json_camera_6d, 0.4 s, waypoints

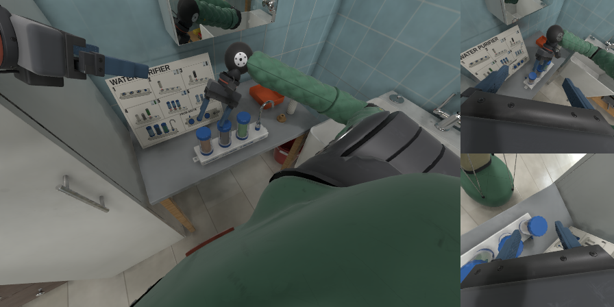R -66 -121 621, -44 79 43, -85 -21 -49, 70. L -194 -155 294, 40 -26 88, 87 41 -27, 110. Camera 664, 0 -55 -83
{"right": {"position": [-0.066, -0.121, 0.621], "rotation": [0.299, 0.576, -0.761, -0.847, -0.207, -0.489], "gripper": 0.070}, "left": {"position": [-0.194, -0.155, 0.294], "rotation": [0.293, -0.873, -0.390, 0.869, 0.413, -0.271], "gripper": 0.110}}

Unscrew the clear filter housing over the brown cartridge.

{"right": {"position": [-0.090, -0.111, 0.626], "rotation": [0.349, 0.723, -0.597, -0.921, 0.145, -0.362], "gripper": 0.070}, "left": {"position": [-0.194, -0.155, 0.294], "rotation": [0.293, -0.872, -0.392, 0.869, 0.413, -0.271], "gripper": 0.110}}
